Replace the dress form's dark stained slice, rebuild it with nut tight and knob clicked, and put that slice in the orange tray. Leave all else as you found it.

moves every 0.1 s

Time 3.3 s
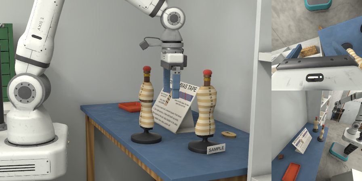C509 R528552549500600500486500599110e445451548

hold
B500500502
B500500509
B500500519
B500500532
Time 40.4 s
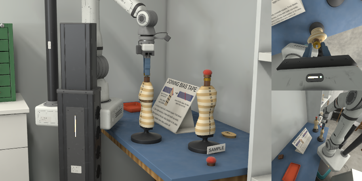C509 R512551662500600500500500400033e447447712

R501500500500559500500
R500499501500538500500
R500499501500515500500
R500500500
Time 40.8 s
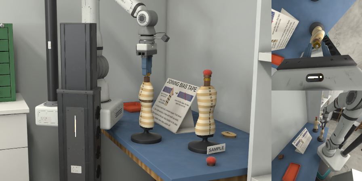C509 R512551662500600500456500410033e447447712

hold
R500500500500499500467
hold
hold
R500500500
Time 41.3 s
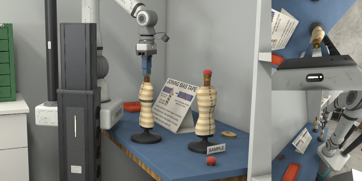C509 R512551662500600500457500410026e447447712

R500500500500496500500
R500500500500475500500
R500500500500453500500
R500500500500440500500
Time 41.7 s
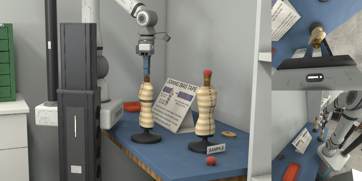C509 R512551662500600500479500402026e447447712

R500500501500438500500
R500500501500437500500
R500500501500437500500
R500500501500437500500
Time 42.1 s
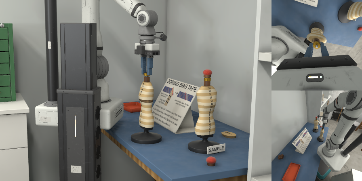C509 R512551661500600500571500429026e447447712

R500500501500438500500
R500500502499438500500
R500500502499437500500
R499500502500437500500
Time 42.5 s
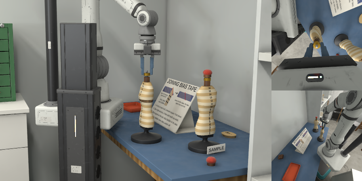C509 R512551661500600499600500500026e447447712

R499500502501437500500
R499500502500437500500
R499500502500437500500
R499500501500438501500
